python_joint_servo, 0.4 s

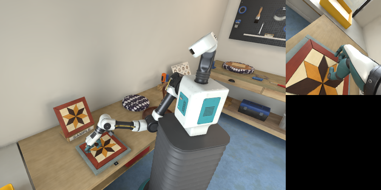R joints 23 -4 82 12 -70 -28, 562 -157 50, 1 -2 -100, 89 46 0, 26, tips 16 19 107, 16 76 109, 7 43 67, -10 42 59, -22 41 53. Torso joints 383. Base. Camera 484 598 884, -26 -84 -48, -96 26 7
arm.servo_j([0.403, -0.066, 1.423, 0.215, -1.221, -0.493])
arm.gripper.move(0.026)
arm.move_thumb(0.016, 0.019, 0.107)
arm.move_index(0.016, 0.076, 0.109)
arm.move_middle(0.007, 0.043, 0.067)
arm.move_ring(-0.010, 0.042, 0.059)
arm.move_little(-0.022, 0.041, 0.053)
torso.move(0.383)
base.move(0.000, 0.000, 0.000)

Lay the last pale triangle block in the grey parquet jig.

arm.servo_j([0.255, 0.004, 1.711, 0.218, -1.334, -0.336])
arm.gripper.move(0.051)
arm.move_thumb(0.017, 0.002, 0.124)
arm.move_index(0.015, 0.093, 0.125)
arm.move_middle(0.007, 0.043, 0.073)
arm.move_ring(-0.010, 0.040, 0.065)
arm.move_little(-0.022, 0.040, 0.058)
